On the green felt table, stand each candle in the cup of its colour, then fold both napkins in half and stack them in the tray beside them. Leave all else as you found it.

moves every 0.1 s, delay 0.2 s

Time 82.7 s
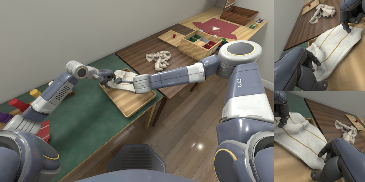C555 R499628347489599504509497600025t515519625i515575626m506543575r490540566l478539560e577552318 L459629356512599497445504417026t515482624i515425626m507457575r490460566l478461560e393598276 E500555

hold
hold
hold
R500503499 L500504499499500500500
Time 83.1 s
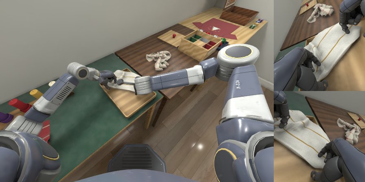C555 R499630348488599504509497600025t515519625i515575626m506543575r490540566l478539560e577553318 L459629356512599497445504417026t515482624i515425626m507457575r490460566l478461560e393599276 E500555

R500508499501499501500 L500509499499500501500
R500508499 L501509499
R501506499 L501506499
hold
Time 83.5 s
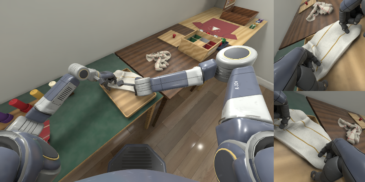C555 R499632348488599505508496600025t515519625i515575626m506543575r490540566l478539560e577555318 L459633356512599496445503417026t515482624i515425626m507457575r490460566l478461560e393600276 E500555

L500502499t500499500
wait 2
Rt500505500i500494500 Lt500496501i500506500
hold
Rt500506500i500494500 Lt500495500i500506500
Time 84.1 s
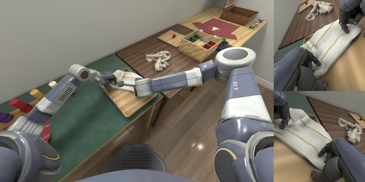C554 R499632348487599505508496600024t515520625i515574626m506543575r490540566l478539560e577556319 L459633357512599496445503417025t515481624i515426626m507457575r490460566l478461560e393600276 E500555

Rt500506500i500494500 Lt500494500i500506500
Rt500507500i500494500 Lt500493500i500506500
R501502500t500507500i500494500 Li500507500
Rt500508499i500493499 Lt500492499i500507499
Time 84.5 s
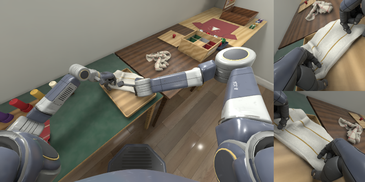C554 R499632348487599505508496600017t515523625i515567626m507543575r490540566l478539560e577556319 L459633357511599495445502416019t515479625i515432626m507457575r490460566l478461560e393600277 E500555

Rt501508499i501493499 Lt500492499i500507499
Rt501508499i501493499 Lt500492499i501506500
Ri501495500
Rt499504500i500496500 Lt500494500i501505500
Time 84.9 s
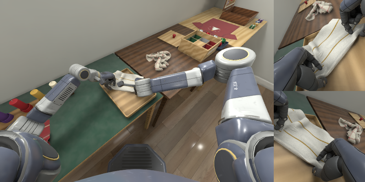C554 R499633348487599505508496600006t515531625i516560625m507543575r490540566l478539560e577556319 L459633357511599495445502416010t515474625i516440625m507457575r490460566l478461560e393600276 E500555

Rt499505500i500496500 Lt500496500i501506500
Rt499505500i500495500 Lt500495500i501506500
Rt500506500i501495500 Lt500494500i501507499
Rt500507499i501494499 Lt500495500i501507498
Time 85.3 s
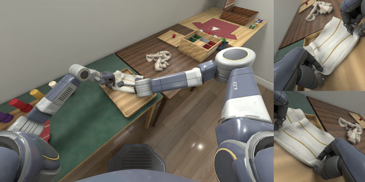C554 R499633348487599505508496600000t515535625i516556626m507543575r490540566l478539560e577556319 L459632357512599496445503416001t515467625i516445626m507457575r490460566l478461560e393600276 E500555

Rt500508499i501493498 Lt500494500
Rt500509499 Lt500493499i500501499
Rt500506499i500497499 Lt500495499i500502499
Rt501512496i502489497m500500498r500500499l501500499 Lt500490497i501510497m500500499l501500499
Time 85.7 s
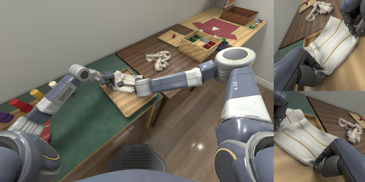C554 R499632348487599505508496600000t515538626i516553626m507543575r490540566l478539560e577556319 L459633357512599496445503417000t515462625i517447626m507457575r490460566l478461560e393600276 E500555

Rt502520492i503481493m500500497r500500497l501500497 Lt502483493i503518493m500500497r500500497l501500497
Rt502524490i504477490m500500497 Lt502477491i504523490
Rt502524490i503477490m500500497r500500497l501500497 Lm500500497r500500497
Rm500500497r500500497l501501497 Lm500500497r500500497l500500498
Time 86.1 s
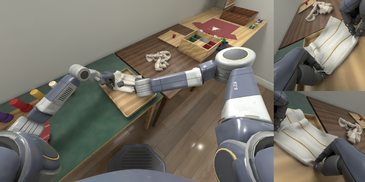C554 R499633348487599505508496600000t515539625i519552626m507543572r490540564l479539558e577556319 L459633357512599496445503417000t515462625i517448626m507456573r490460564l479461558e393600276 E500555

Rm500500497r500500497 Lm500500497l500500498
Rm500500497r500500497l500500498 Lm500500497r500500497l501499498
Rm500500497r500500497l500500498 Lm500500497r500500497l501499498
Rm500500497 Lm500500497l500499498
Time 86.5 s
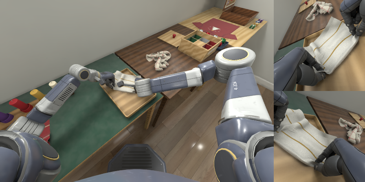C554 R499633348487599505508496600000t514539625i517552626m507543568r491540560l479540554e577556319 L459633357512599496445503417000t516462625i517448626m507456569r491460560l479460555e394600276 E500555

Rm500500497r500501498l500501498 Lm500500497r500499498l500500498
Rm500500497 Lm500500497l500500498
Rm500501498l500501499 Lr499499499l500499498
Rr499501499l500501499 Lm500499498r499499499
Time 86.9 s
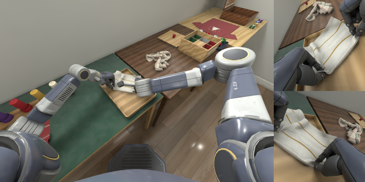C554 R499633348487599505508496600000t514539625i517552626m507543565r491540558l479540552e577556319 L459633357512599496445503417000t516462625i517448626m507456565r491460558l479460553e394600276 E500555

Rm500501499
Rm500501499r499501499l500501499 Lm500499499r500499499
Rr500502499 Lr500499499
hold
Lr500498499
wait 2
R501495499 L500496499
R500488499500500500500 L501489499e497491505
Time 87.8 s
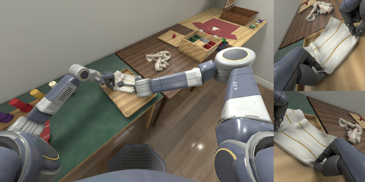C554 R499633348487599505508496600000t514539625i517552626m507545563r490543556l478542550e577556319 L459633357512599496445503417000t516462625i517448626m507455563r490457556l478459551e394600276 E500555

R500481499 L502481499
R500478499t503521492i503481492e502486498 L501478498t502480492i503519492
R499481499t502515495i502487495e501487499 L501480498t501486495i502513495e497491507
R499485499t502513496i501489496e502491499 L501484499t501488496i502511496
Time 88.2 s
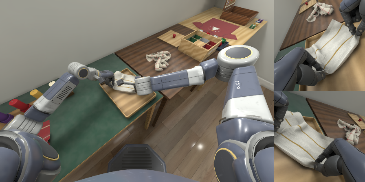C555 R499627347487599505508496600000t514539625i517552626m507545563r490543556l478542550e578551318 L459627356512599496445503416000t515462625i517449626m507455563r490457556l478459551e392597278 E500555

R500492499e500495500 L501491500
hold
hold
hold
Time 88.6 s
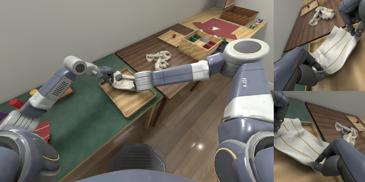C555 R498622347487599505508496600000t513539625i516553626m507545563r490543556l478542550e578549318 L459622356512599496445503417000t516462625i518449626m507455563r490457556l478459551e391594279 E500555

R501499499
hold
R501495499 L501496499
R501488499 L501490500500499500500
R503479498501501500500 L501481502501498500500
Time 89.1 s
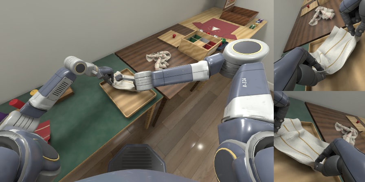C555 R498621347487599505508496600000t513539625i516553626m507545563r490543556l478542550e578549318 L459622356512599496445503417000t516462625i518449626m507455563r490457556l478459551e391594279 E500555

R504470498501503500500e503482496 L501473503501498500500
R505463498501504499500e502477495 L501467503501498500500
R505461498501503499500e502478494 L501464503501498500500
R504460498501503499500e503480494 L501464504501498500500
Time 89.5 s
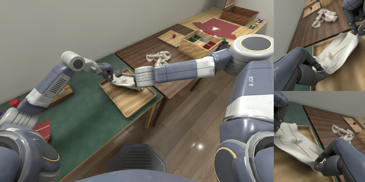C555 R500609347488599507511495599000t513539625i516553626m507545563r490543556l478542550e579541316 L459611358512599497448504415000t516462625i518449626m507455563r490457556l478459551e390589283 E500555

R504460498500503499500e502479493 L502465504501497500500
R505461498500503499500e503486494 L501465504502497500500
R505462498501503500500e503497497 L501465504502498499500
R504468498501503500500i503487495 L501470503501498499500
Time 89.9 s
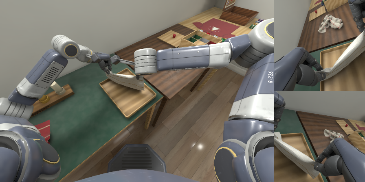C555 R502591347490599508516494599000t513539625i516553626m507545562r490543556l478542550e581533313 L460595360512599500451506413000t516462625i518449626m507455563r490457556l478459551e390580289 E500555

R503476498t503515494i503485494e500498499 L502478502
R502484499500501499500t503513495i502487495e499501501 L501487501
Rt501512496i500488496
R500499499
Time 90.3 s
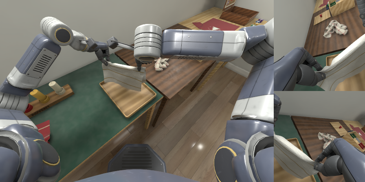C555 R503581346490599509519493598000t515539625i518553626m507545562r490543556l478542550e581532312 L460586362513599501453507412000t516462625i518449626m507455563r490457556l478459551e390574292 E500555

hold
hold
hold
hold
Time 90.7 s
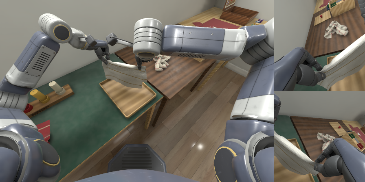C555 R503580346491599509519493598000t513538625i517552626m507545562r490543556l478542550e581532313 L460585362513599501453507412000t516462625i518449626m507455563r490457556l478459551e390574292 E500555

hold
hold
hold
hold
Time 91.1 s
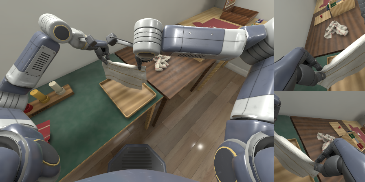C555 R503580346491599509519493598000t513538625i517552626m507545562r490543556l478542550e581532313 L460585362513599501453507412000t516462625i518449626m507455563r490457556l478459551e390574292 E500555

hold
hold
hold
hold
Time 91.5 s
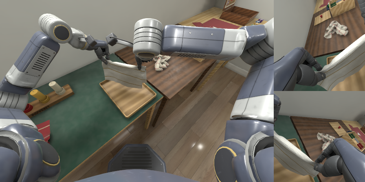C555 R503580346491599509519493598000t513538625i517552626m507545562r490543556l478542550e581532313 L460585362513599501453507412000t516462625i518449626m507455563r490457556l478459551e390574292 E500555

hold
hold
R504500499501503500500 L506499503501502500500
R509500500501507500500 L512500507501505500500
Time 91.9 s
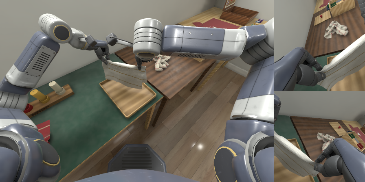C555 R503580346491599509519493598000t513538625i517552626m507545562r490543556l478542550e581532313 L460585362513599501453507412000t516462625i518449626m507455563r490457556l478459551e390574292 E500555

R514500501502511499500 L520500513502508499500
R518501502503515499500 L526500518502511498500
R520502503503517499500 L529501520502513498500e521499521
R521501503503517498500 L531501521503514498500t501486495i501512495e523496522
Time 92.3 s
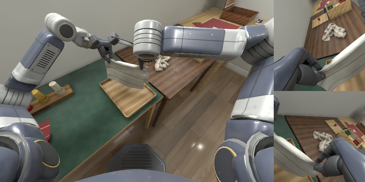C555 R508581347494599513534490593000t513538625i517552626m507545562r490543556l478542550e581531312 L468586367514599501443509419000t516462625i518449626m507455563r490457556l478459551e396574298 E500555

R521501502503517498500 L531501521503514498500t501484495i501514495
R519502501503517498500e495497501 L531501520503514498500t501482494i501516494
R513506499502515499500e492499503 L530501520503514498500t502481493i503518493
R506511495501512500500 L527502519503513498500t502478491i503520491
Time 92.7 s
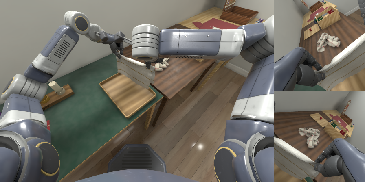C555 R517581349500598519557485581000t514538625i517552626m507545562r490543556l478542550e579530312 L482586377517598501427514434000t515463625i517449626m507455563r490457556l478459551e407572308 E500555

R496516491500507500500 L516507510502510499500t503474490i505522490
R488519487499502500500 L504513500501507500500i504522490
R487521487498500501500e486505506 L493516492500503501500t503477492i504519492
R489522490e489498503 L487517488t502483495i502513495
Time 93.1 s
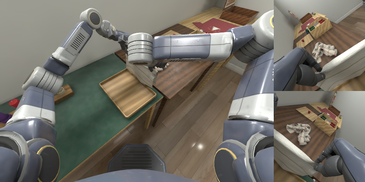C555 R516588346502598519566484574000t514538625i517552626m507545562r490543556l478542550e574533315 L489590382519598500417516447000t514463625i517450625m507455563r490457556l478459551e415573312 E500555

R495520495498499502500t502514496i502488496e496501501 L489518490499500502500t503485496i502511496
R501519499497499503500i502489496e504508501 L494519494498500503500
R504518502497500503500t502513496e507509501 L500517498498501504500
R505515502498500502500e506509501 L503513501498501504500
